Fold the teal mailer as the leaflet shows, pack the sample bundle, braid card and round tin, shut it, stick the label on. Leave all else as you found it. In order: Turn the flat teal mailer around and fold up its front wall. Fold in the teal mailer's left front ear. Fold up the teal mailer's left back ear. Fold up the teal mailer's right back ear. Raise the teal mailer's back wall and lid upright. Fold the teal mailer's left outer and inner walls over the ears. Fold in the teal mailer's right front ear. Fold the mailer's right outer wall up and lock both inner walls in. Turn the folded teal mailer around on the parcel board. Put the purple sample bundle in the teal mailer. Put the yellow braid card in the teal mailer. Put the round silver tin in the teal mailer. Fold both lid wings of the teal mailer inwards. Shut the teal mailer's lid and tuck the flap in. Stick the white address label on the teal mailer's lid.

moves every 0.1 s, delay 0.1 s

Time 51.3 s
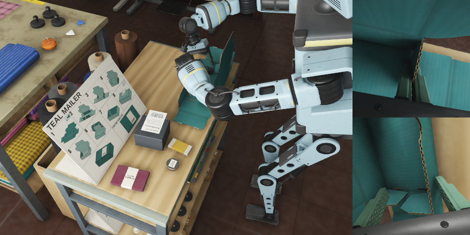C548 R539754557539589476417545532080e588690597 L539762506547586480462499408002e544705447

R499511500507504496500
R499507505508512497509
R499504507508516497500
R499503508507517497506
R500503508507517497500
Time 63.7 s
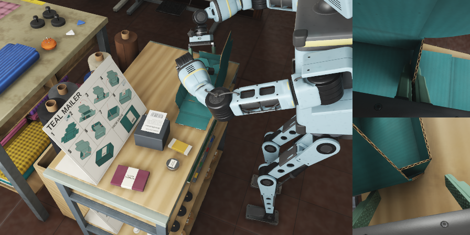C548 R538758573508582444411531532109e607695617 L540762506546586480462499408002e545705447

R497497498499498499500
R495494495498495498500
R493492492497494498500
R494492492497493498493
R498492491496492498500
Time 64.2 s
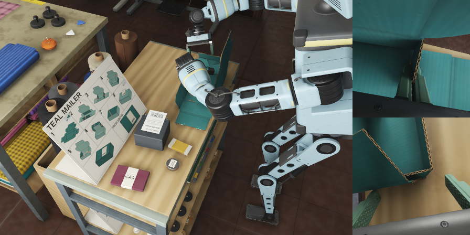C548 R537755571514580442409534524108e604695614 L540762506546586480462499408002e545705447

R502493489495492498492
R503495491
R503496494499499499493
R503497496
R502498496500500500492
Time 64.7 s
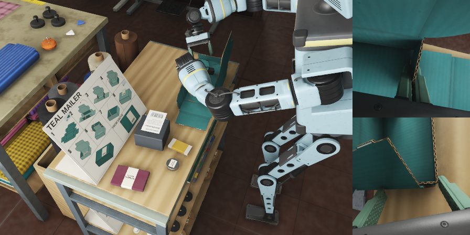C548 R538752567522577440408537514087e600695610 L540762506546586480462499408002e545705447

R502498496
R502498496
hold
hold
R500500498
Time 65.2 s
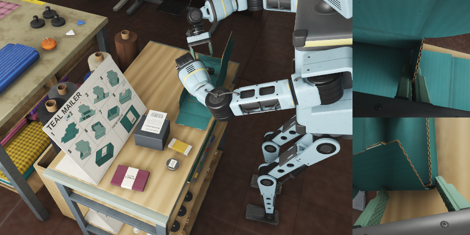C548 R539751566522577441408537514079e601694612 L540762506546586480462499408002e544705447

hold
hold
R499503497505500497500
R498505496511499494500
R497506494514498493500
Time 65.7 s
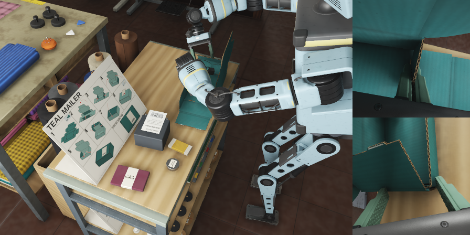C548 R539751565525580445409539515080e600694611 L540762506546587480462499408002e544705447

R497506494514499493500
R497506493513500494500
R497507491512502494500e485493484
R496508490510502496500
R496510487508501498500
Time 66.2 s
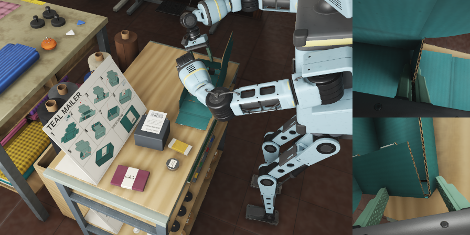C548 R538752563537586465414546524080e591689602 L540762506546587480461499408002e545705447

R496512486507500499500
R495514484506500500500
R494516482507500500500
R494518482508499501500
R495518484505500503506
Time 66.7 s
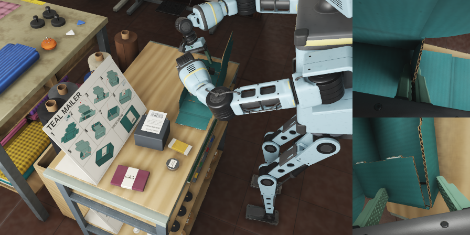C548 R537753559545587479417549525082e585688593 L540762506545587480461499408002e545705447

hold
hold
R500503502500500500510 L500508500
R500502502500500500500
R500502502500500500492
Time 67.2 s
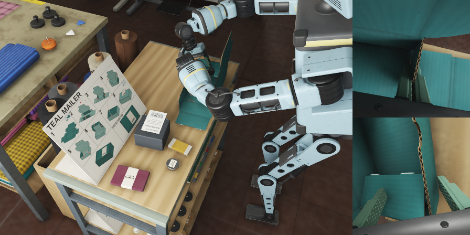C548 R536756556542589481415546527089e584689590 L540762506546587481462500408002e545705446

hold
hold
hold
R499504505505506498507
R499506507509513497515
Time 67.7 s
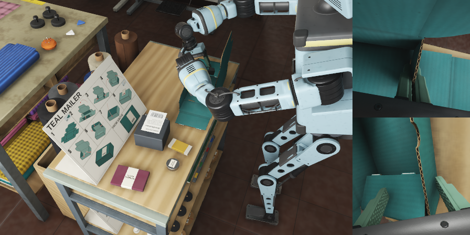C548 R536756556542589481416546529080e584689590 L540762506546587481462499408002e545705447

R499507508511515496500
R499507508510515496506
R499507508510516497500
R500506508510516497504
R501505509509516497500
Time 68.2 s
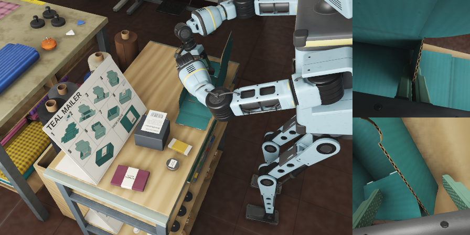C548 R536759560543589485432543560106e583690589 L540762506546587481462499408002e545705447

R502505508508516498500e502497507
R504504508509517498500
R505503506509517497492
R506504504508517496500
R508504503508516495492
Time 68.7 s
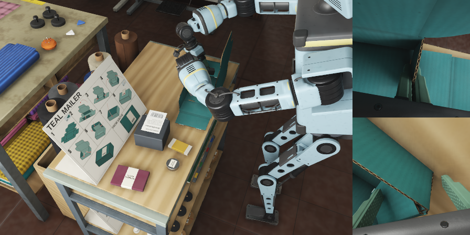C548 R539760563544589485457535583098e584689592 L540762506546587481462499408002e544705447

R510503502508516495500
R511503502508516495492
R512503500508516495500
R514502498509516495492
R516502497509516494500e505497509
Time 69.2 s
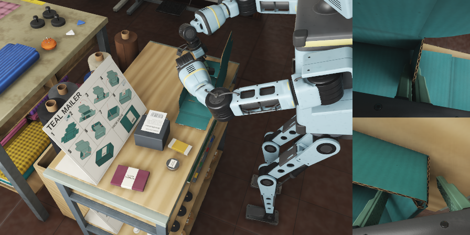C548 R544760563547587484489524596077e587689596 L540762506546587481462499408002e544705447

R516502496509515494492
R516502495509515495500
R517502495508516495492
R518502495508516495500
R516502496508514495500
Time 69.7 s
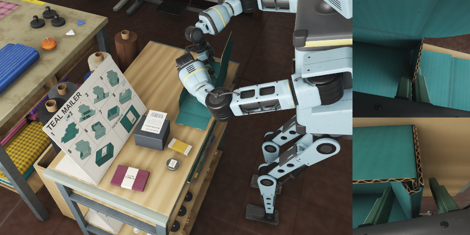C548 R553761560550585483521507598059e590689601 L540762506546587481462499408002e544705447

R510502497505508496500
hold
R502503500500500499500
hold
hold
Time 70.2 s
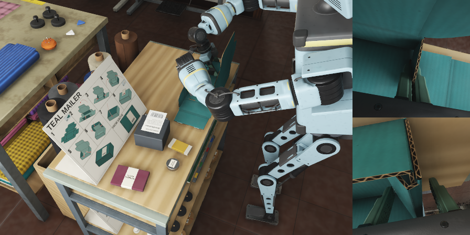C548 R557761559551584483531500595060e592688603 L540762506546587481462499408002e545705447

R507502501499503499487
R512502501499506499460
R509503501499504499460
R504502501500502498460
R502502501500501498471
